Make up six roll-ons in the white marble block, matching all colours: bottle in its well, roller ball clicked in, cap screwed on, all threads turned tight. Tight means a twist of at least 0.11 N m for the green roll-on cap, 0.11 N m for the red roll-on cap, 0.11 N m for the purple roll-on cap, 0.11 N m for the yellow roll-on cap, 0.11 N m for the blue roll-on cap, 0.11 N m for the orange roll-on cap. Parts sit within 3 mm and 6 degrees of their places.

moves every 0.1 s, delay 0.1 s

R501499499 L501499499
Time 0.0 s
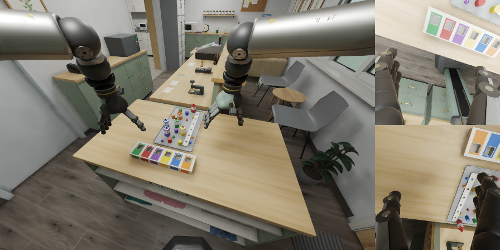C543 R539587347500600500400500503126t500425645i523574647m500574647r477574647e589501291 L439586338500600500600500496126t500576645i523426647m500426647r477426647e393502280 E502542

R501497499 L501497499
R500492498e498494502 L500492499e501493502
R500486498e499487502 L500485498e501486502
R501480498e498482501 L501479498e502481502
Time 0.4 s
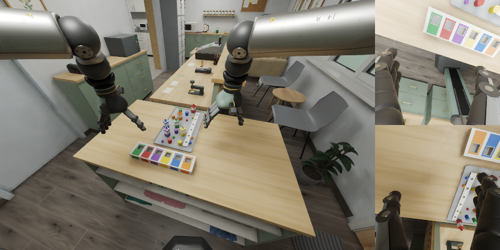C543 R539587347501600500400501503126t500425645i523574647m500574647r477574647e589502291 L439585338500600500600500496126t500576645i523426647m500426647r477426647e393502280 E502542

R501475498e497479500 L501475498e503479501
R500475499e497479501 L501475499e503479501
R500479499e498481502 L500478499e502480502
R501481499e499482502 L500481499e502481503
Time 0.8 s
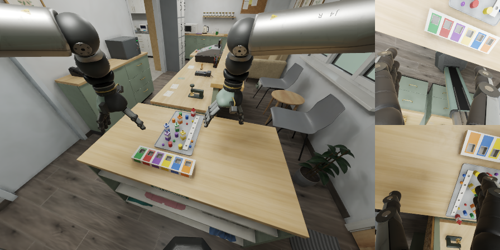C543 R539585347500600500400500503126t500425645i523574647m500574647r477574647e589501291 L439584338500600500600500496126t500576645i523426647m500426647r477426647e393502279 E502542

R501481499e499482502 L501481499e502481503
R501480499e498481502 L501480499e502481502
R501480498e498482502 L501480498e501481502
R500479498e498481502 L500479498e501481502
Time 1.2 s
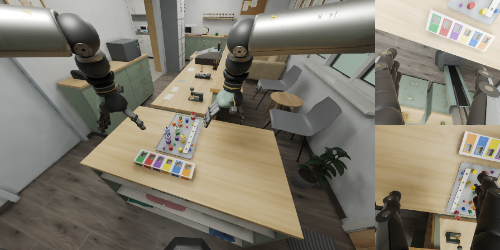C543 R540586347501600500400501503126t500425645i523574647m500574647r477574647e589501290 L439584338500600500600500496126t500576645i523426647m500426647r477426647e393502279 E502542

R500479499e498481502 L500478498e502480502
R501479499e498480502 L501479499e502479502
R501481499e499481502 L501481499e502480503
R501484499e499483503 L501484499e501482504
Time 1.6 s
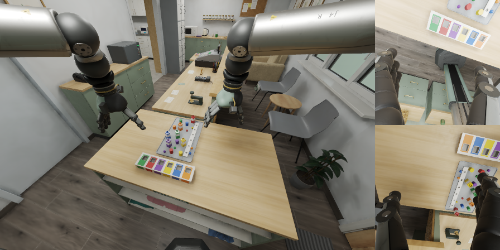C543 R540586347501600500400501503126t500425645i523574647m500574647r477574647e589501291 L439584338500600500600500496126t500576645i523426647m500426647r477426647e393502279 E502542

R501490498e499488503 L501490499e501488504
hold
hold
hold
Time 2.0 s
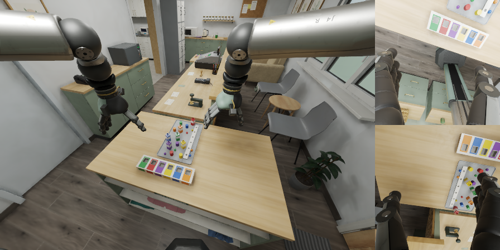C543 R540588347501600500400501503126t500425645i523574647m500574647r477574647e589501291 L439586338500600500600500496126t500576645i523426647m500426647r477426647e393502280 E502542

hold
hold
B501501500
B503507502
L500499499 B507515504
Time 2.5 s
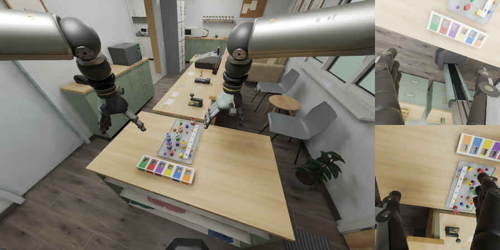C543 R539587347500600500400500503126t500425645i523574647m500574647r477574647e589501291 L439586338500600500600500496126t500576645i523426647m500426647r477426647e393502280 E502542

B512524506
B516532508
B520541510
B522546511
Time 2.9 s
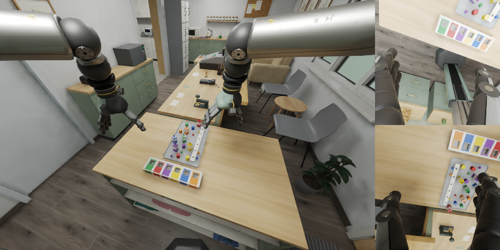C543 R539588348500600500400500503126t500425645i523574647m500574647r477574647e590501290 L439586339500600500600500496126t500576645i523426647m500426647r477426647e394502280 E502542

B525552513
B526555514
B528559515
B528559515
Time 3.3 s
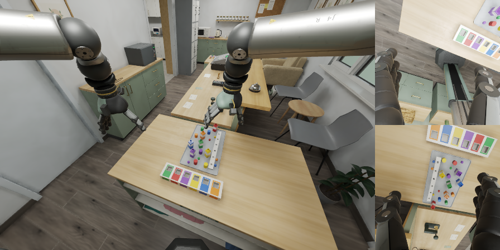C543 R539587347500600500400500503126t500425645i523574647m500574647r477574647e593501289 L439586338500600500600500496126t500576645i523426647m500426647r477426647e396502279 E502542

B529560515
B529560515
B527557514
B526554514
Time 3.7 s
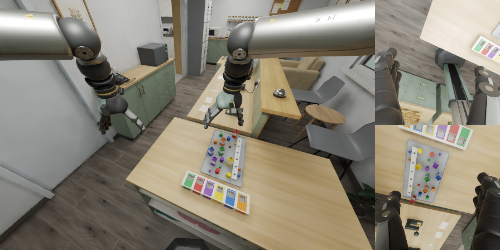C543 R540587347501600500400501503126t500425645i523574647m500574647r477574647e593501288 L439586338500600500600500496126t500576645i523426647m500426647r477426647e397501278 E502542

B524548512
B520541510
B516535509
B513527507
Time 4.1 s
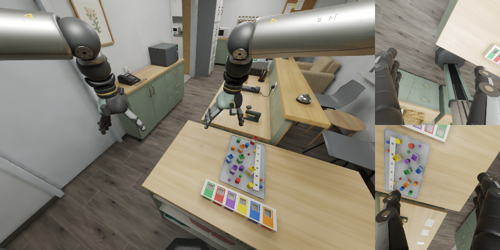C543 R540587347501600500400501503126t500425645i523574647m500574647r477574647e593501289 L440586338500600500600500496126t500576645i523426647m500426647r477426647e397501278 E502542

B509518505
B505509502
hold
hold
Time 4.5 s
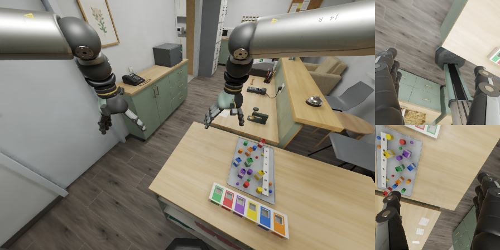C543 R540587347501600500400501503126t500425645i523574647m500574647r477574647e591501290 L440586338500600500600500496126t500576645i523426647m500426647r477426647e395501279 E502542

hold
hold
hold
E498501
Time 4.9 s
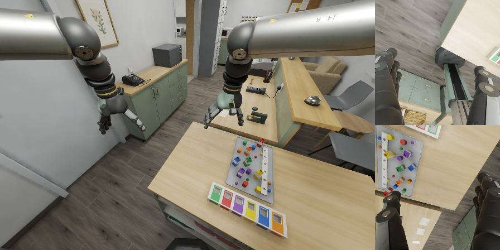C543 R539587347500600500400500503126t500425645i523574647m500574647r477574647e589501291 L439586338500600500600500496126t500576645i523426647m500426647r477426647e392502280 E502542

E482507
R502499498 E453517
E420529
E394539
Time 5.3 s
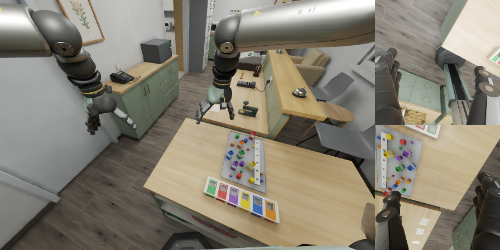C545 R526586351501600500400501492126t500425645i523574647m500574647r477574647e582500301 L427585331500600500600500507126t500576645i523426647m500426647r477426647e388501267 E496545

E385542
L501499499 E394539
E420529
hold
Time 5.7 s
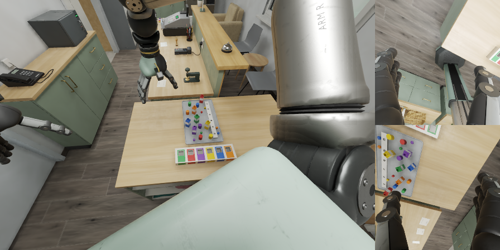C555 R466583350500600500415501447126t500425645i523574647m500574647r477574647e539496331 L388581287500600500585500552126t500576645i523426647m500426647r477426647e382497213 E468555

hold
hold
hold
hold
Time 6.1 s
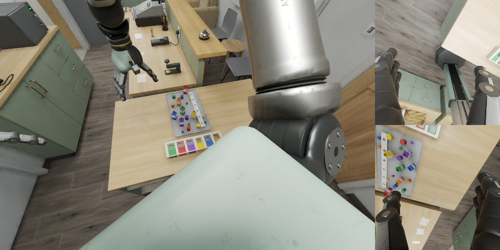C557 R453582346500600500421501438126t500425645i523574647m500574647r477574647e528495335 L382580275500600500579500561126t500576645i523426647m500426647r477426647e384496201 E462557

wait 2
Ri500501499r500501500
Ri500508497r500508497
Ri500517492r500514493
Ri500524486r500524485
Ri500519487r500520487
Ri500515489r500515489
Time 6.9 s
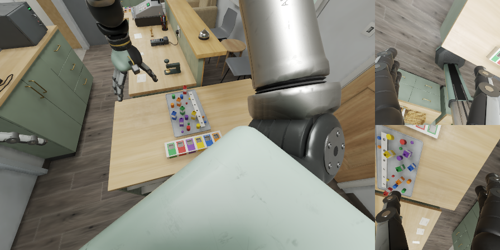C557 R453582346500600500421501438126t500425645i523588640m500574647r477586641e528495335 L382580275500600500579500561126t500576645i523426647m500426647r477426647e384496201 E462557

Rr500508494
hold
hold
R504501501500495500500t500503500m500498500
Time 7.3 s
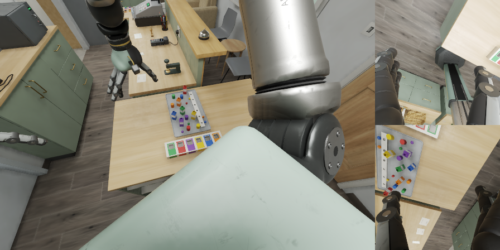C557 R453582346500600500421501438126t500424645i523603629m500574647r477602630e528495335 L382580275500600500579500561126t500576645i523426647m500426647r477426647e384496201 E462557

R506504504500488500500t500506500m500494500
R511511509500479501500t500509500m500491500
R515519512500470501500t500511500m500489500
R520528517499460501500t500510500m500489500
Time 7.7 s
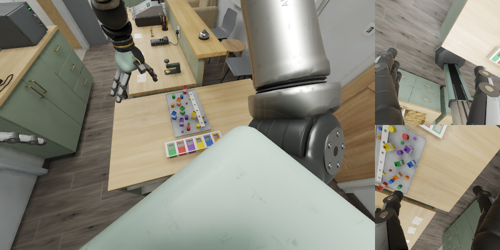C557 R456584349500600500434500425121t500430645i523603629m500568647r477602629e530496336 L382580275500600500579500561126t500576645i523426647m500426647r477426647e385496201 E462557

R523534520499453500500t500508500m500489500e511518515
R524537521500449500500t500506499m500489499e512525519
R524537520500448501500t500506499m500489499e513529520
R524536520499448501500t500506500m500489500e513529518
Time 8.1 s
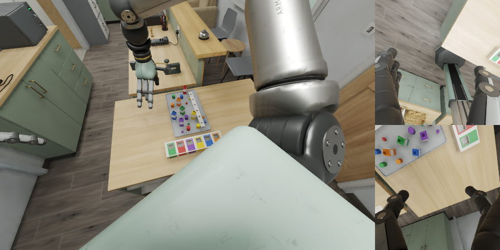C557 R464599357500600499496499400097t500440646i523603629m500555647r477602630e536503342 L382580275500600500579500561126t500576645i523426647m500426647r477426647e384496201 E462557

R524536520500448500500t500507500m500489500e511531516
R523537520500448500500t500508500m500489500e509530514
R523537521500448500500t500509500m500488500e508529512
R523537521500448500500t500509500m500488500e509529511
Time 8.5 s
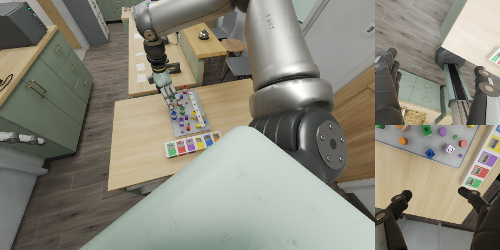C557 R474615366501600498568498427078t500446645i523603629m500542646r477602630e542516350 L382580275500600500579500561126t500576645i523426647m500426647r477426647e384496200 E462557

R524537520500448500500t500509500m500490500e509530510
R523537520501448500500t500509500m500495500e508525507
R524538520501448500500t500509500m500496500e507526506
R523537520501449500500t500509500e509529506
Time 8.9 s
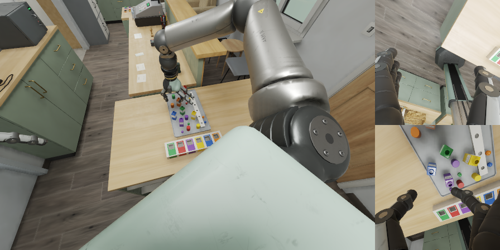C557 R484632376503600499600497497058t500456645i523603629m500531646r477602630e546528353 L382580275500600500579500561126t500576645i523426647m500426647r477426647e384496200 E462557

R522536519501450500500t500510500e505523504
R519532515501458500500t500504499i500499501m500494499e503522503
R513524510501470500500t500518496i500497503m500473491r500498502e502518502
R508515506500483500500t500502500i500499500m500501500r500500499
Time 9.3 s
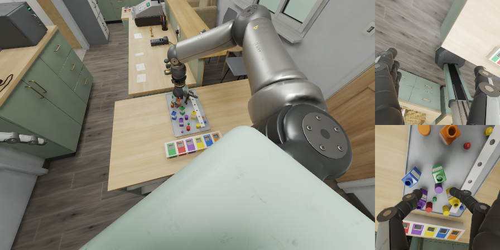C557 R493649385503600502577497564046t500465645i523603629m500528646r477602630e550539355 L382580275500600500579500561126t500576645i523426647m500426647r477426647e384496200 E462557

R503507502500493500500t500503500
R501502499i500501499m500515504
hold
Ri500502498r500502498
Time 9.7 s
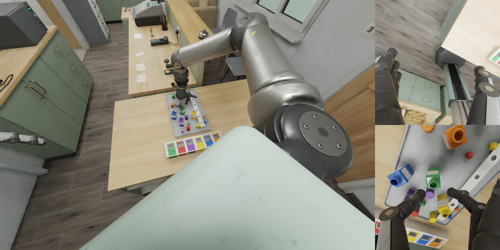C557 R495653387503600502566497575039t500470644i523599633m500526646r477599632e550541356 L382580275500600500579500561126t500576645i523426647m500426647r477426647e384496200 E462557

Ri500504496
Rr500502498
Ri500504496
Rr500502498
R501498498
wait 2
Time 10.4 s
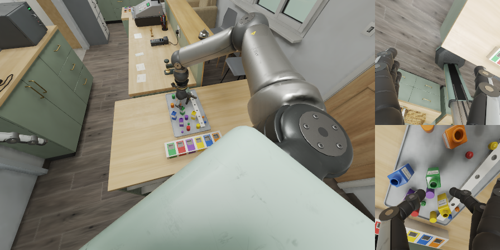C557 R495653386503600502566497575041t500470645i523599633m500528646r477596635e551541356 L382580275500600500579500561126t500576645i523426647m500426647r477426647e384496200 E462557

hold
R497501500500499500500
R493503501500498500500
R493506500
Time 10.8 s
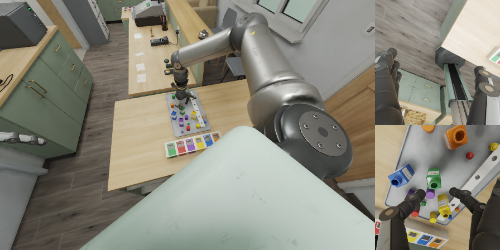C557 R494654387503600502565497576041t500470645i523599633m500528646r477595635e550541356 L382580275500600500579500561126t500576645i523426647m500426647r477426647e384496200 E462557

R495509500
R498511500
R501512499r500505496
R501511499
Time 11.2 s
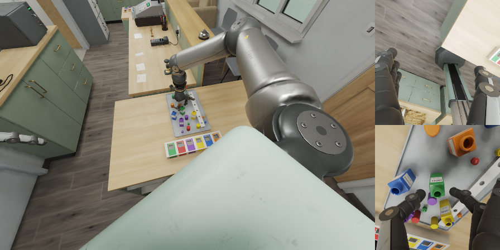C557 R493658387503600502565497576041t500470645i523599633m500528646r477595635e547544356 L382580275500600500579500561126t500576645i523426647m500426647r477426647e384496200 E462557

R501509499r500504497
R501505499r500504496
Rr500504497
R500499499
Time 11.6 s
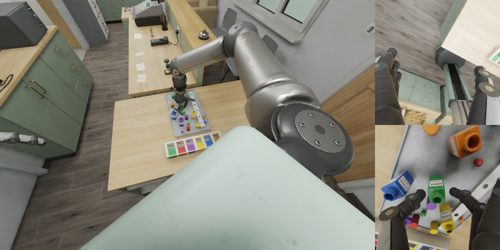C557 R493662387502600502564497576041t500470645i523599633m500528646r477600632e546546356 L382580275500600500579500561126t500576645i523426647m500426647r477426647e384496200 E462557

hold
Rt500501500m500499500
R501500498t500504500m500495500
hold
R500500498t500504500m500495500
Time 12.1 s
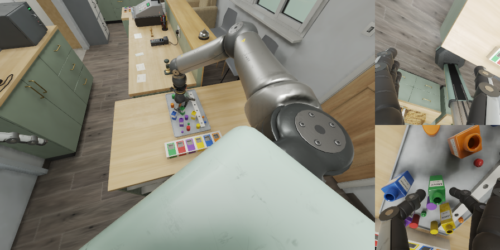C557 R492662387502600502564497576039t500471645i523599633m500528646r477602629e545546356 L382580275500600500579500561126t500576645i523426647m500426647r477426647e384496200 E462557

Rt500504500m500495500
Rt500504500m500495500
Rt500504500m500495500
Rt500504500m500495500
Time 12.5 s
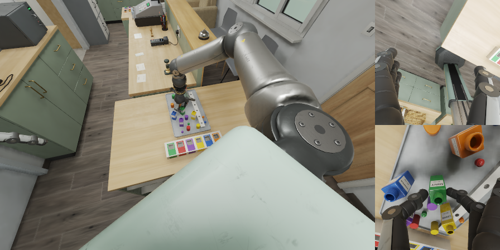C557 R492662387502600502565497576029t500475644i523599633m500522647r477602629e545546356 L382580275500600500579500561126t500576645i523426647m500426647r477426647e384496200 E462557

Rt500501500m500499500
R501494499t500505499i500503497m500492497r500498501
R501488499t500510496i500499500m500483493r500494505
R500479498500501500500t500515494i500497503m500476489r500494505
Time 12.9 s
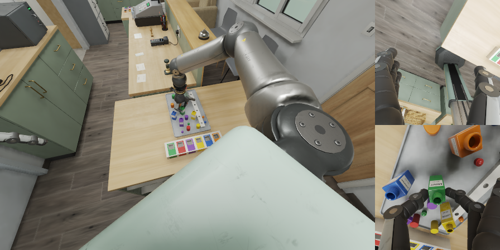C557 R493661387503600502565497576025t500477645i523598633m500519646r477601630e546546356 L382580275500600500579500561126t500576645i523426647m500426647r477426647e384496200 E462557

R499469494500504500500i500495504m500478490r500494505
R497461484500514500500t500515495i500496503m500477491r500494505
R494460472500525500500i500495503r500493505
R491469460500536500500i500496503r500493504
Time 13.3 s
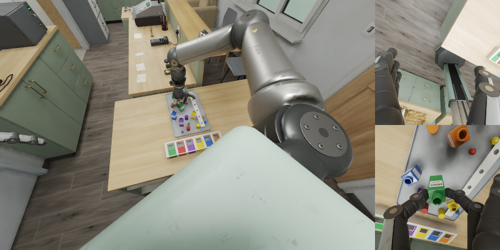C557 R491647382502600502575497566022t500478644i523593637m500518646r477594636e550540355 L382580275500600500579500561126t500576645i523426647m500426647r477426647e384496200 E462557

R489480451500545499500i500496502r500493504
R489488448500548499500i500495503r500493504e494500500
R489493449500548500500i500497502r500493504
R489496449499549500500i500496502r500493504
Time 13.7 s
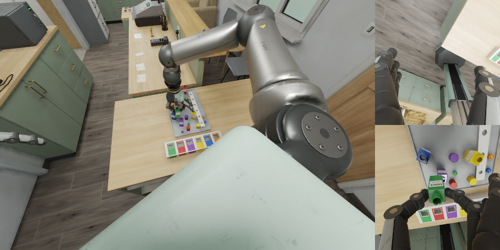C557 R487638361504600501600496505022t500478644i523587641m500518646r477586641e552537355 L382580275500600500579500561126t500576645i523426647m500426647r477426647e384496201 E462557

R490498451499548500500r500493504
R490499451500547499500
R490501450500547499500i500497501e480508501
R490505451500546500500i500496502e480507501
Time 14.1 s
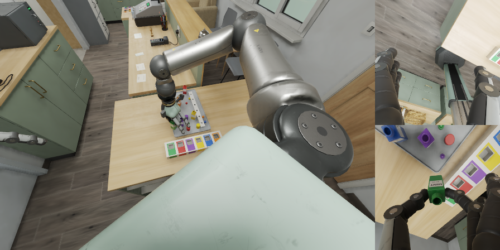C557 R482638340503600498578496438022t500478644i523584643m500518646r477579645e548541356 L382580275500600500579500561126t500576645i523426647m500426647r477426647e384496201 E462557

R490509451500547500500
R492514461499537500500i500496502e478513499
R496519477499522500500e483505499
R499517490500510500500e488502499
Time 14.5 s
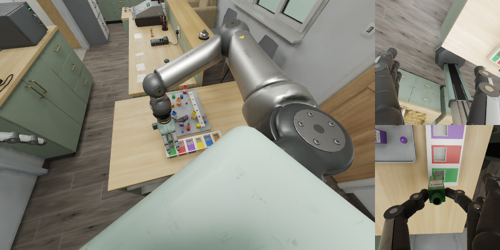C557 R478644322501600497530496405022t500478644i523579645m500518646r477578645e539545356 L382580275500600500579500561126t500576645i523426647m500426647r477426647e384496201 E462557

R501511497
R502505500
R501501500
hold
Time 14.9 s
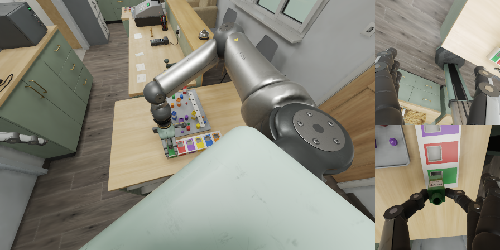C557 R478648320501600497525496403022t500478644i523578645m500518646r477578645e536547355 L382580275500600500579500561126t500576645i523426647m500426647r477426647e384496201 E462557

hold
R502507498500501502500
R503514497
R503514498500500502500
R501512499500500501500
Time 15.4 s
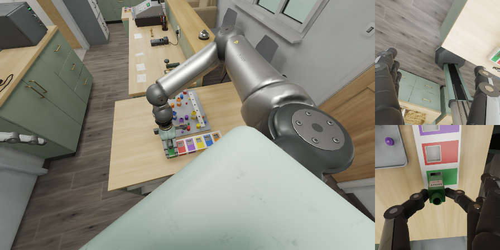C557 R478652320500600496524497403022t500478644i523578645m500518646r477578645e537549356 L382580275500600500579500561126t500576645i523426647m500426647r477426647e384496201 E462557

R501512499
R501513499
R501512499
R501509499
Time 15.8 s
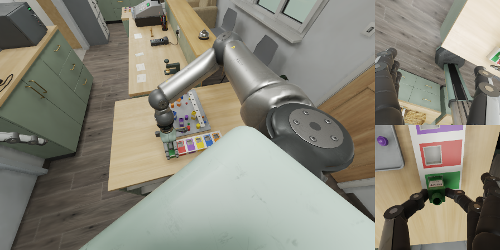C557 R478658319499600496524497403022t500478644i523578645m500518646r477578645e536553355 L382580275500600500579500561126t500576645i523426647m500426647r477426647e384496201 E462557

R501504500
hold
hold
Rt500511496m500483493
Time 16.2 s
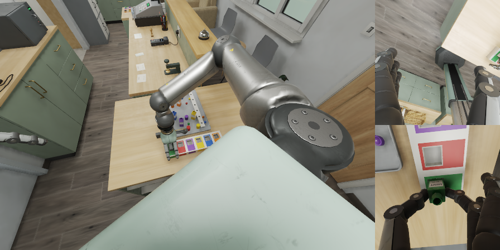C557 R478660319499600496524497403022t500478644i523578645m500518646r477578645e536555355 L382580275500600500579500561126t500576645i523426647m500426647r477426647e384496201 E462557

R501499499t500504499m500494498
Rt500499500m500501500
hold
Rt500499500
R501498499t500499500m500501500
R501493499t500497500m500502500
R501486500t500492500i500508496m500509500r500508496
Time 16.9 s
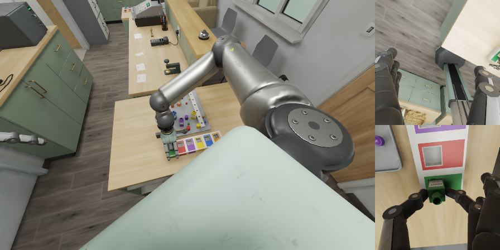C557 R478659319499600496524497403027t500476644i523578645m500520647r477578645e536555355 L382580275500600500579500561126t500576645i523426647m500426647r477426647e384496201 E462557

R502476504500501500500t500492500i500514492m500508500r500514492
R504469511500502500500t500495500i500516491r500517489e512477502
R510474527500504500500t500499500i500513491r500516489
R515483544500507499500i500511491r500512491
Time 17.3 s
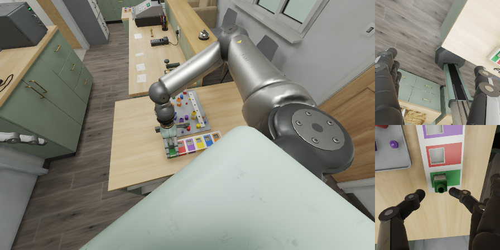C557 R479649323498600497522497402041t500469645i523592638m500528647r477592638e540549356 L382581275500600500579500561126t500576645i523426647m500426647r477426647e384496201 E462557

R518495553500508499500i500505495r500508494
R518502556500508499500i500509493
R519508554500508499500r500502498
R518511551500508499500
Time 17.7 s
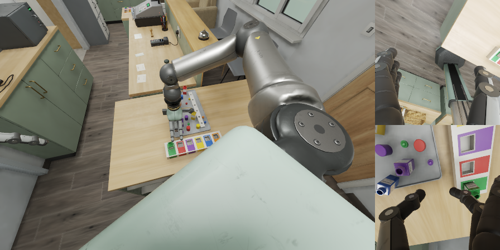C557 R486648347500600496510496401041t500470645i523598634m500528647r477602630e553546356 L382581275500600500579500561126t500576645i523426647m500426647r477426647e384496201 E462557

R514514539501506500500i500504496
R509515526501504500500i500502498r500503497
R504512512r500503497e495503501
R501507502i500503497r500503497
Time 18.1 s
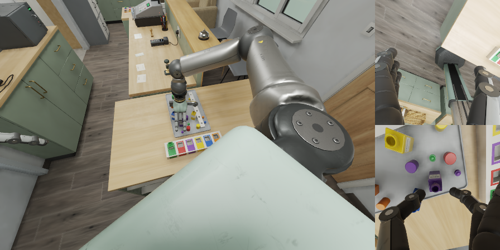C557 R492655362500600496502496400041t500470645i523601631m500528647r477599632e558549355 L382581275500600500579500561126t500576645i523426647m500426647r477426647e384496200 E462557

R500503499i500503497
Rr500503498
hold
Rr500504496
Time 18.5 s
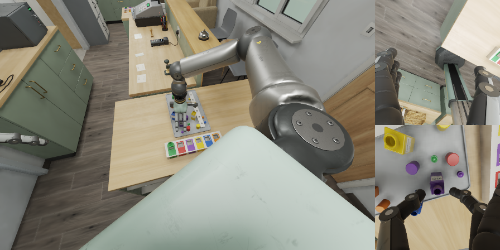C557 R492656363500600496502496400041t500470645i523601631m500528647r477600632e557549356 L382581275500600500579500561126t500576645i523426647m500426647r477426647e384496201 E462557

R500500499r500502498
R500506498
R500513498
R500514498
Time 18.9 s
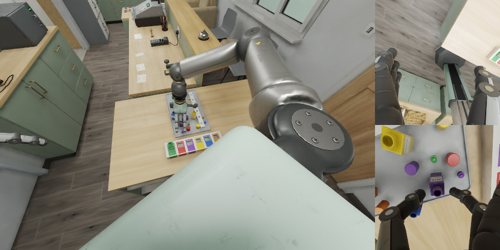C557 R492658363500600496502496400041t500470645i523601631m500529647r477602629e557550356 L382581275500600500579500561126t500576645i523426647m500426647r477426647e384496201 E462557

R500512499
R500507499
hold
R501499499
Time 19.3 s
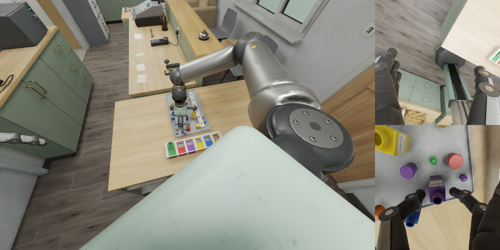C557 R491663362500600496502496400041t500470645i523601631m500529647r477602629e555553355 L382581275500600500579500561126t500576645i523426647m500426647r477426647e384496200 E462557

hold
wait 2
R500499499t500503500i500502498m500496500
R499500499t500504500m500495500
Rt500504500m500495500
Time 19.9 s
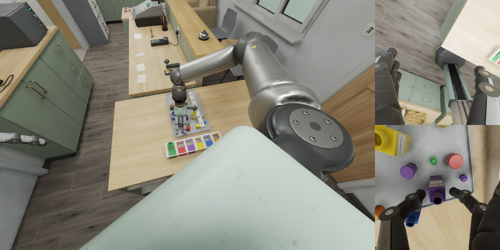C557 R491663362500600496502496400039t500471645i523601631m500527647r477602629e555553356 L382581275500600500579500561126t500576645i523426647m500426647r477426647e384496201 E462557

Rt500504500m500495500
Rt500504500m500495500
Rt500504500m500495500
Rt500504500m500495500
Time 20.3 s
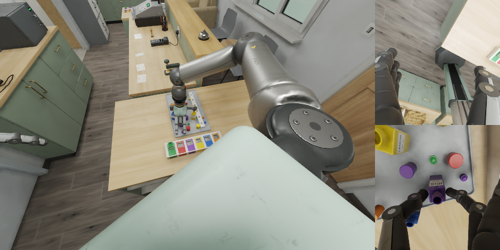C557 R491663362500600496502496400029t500475645i523600631m500521647r477602629e555553356 L382581275500600500579500561126t500576645i523426647m500426647r477426647e384496201 E462557

R501498500t500504500m500495500
R501494499t500502500i500502498m500496499
R501488498t500508498i500499500m500487495r500496504
R503479491500499500500t500513495i500497503m500478490r500494505
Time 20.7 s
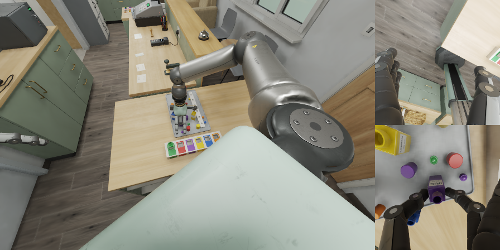C557 R491662362500600496502496400025t500477645i523600632m500519647r477602629e555552355 L382581275500600500579500561126t500576645i523426647m500426647r477426647e384496200 E462557

R507473481500497500500t500515494i500494504m500477489r500494505
R513476465500494500500t500517494i500495504m500477490r500494505
R519483450500491500500i500494504r500494505e516492497 Le501500503
R522487442500489500500i500493504r500493505e515494497 Le502500503
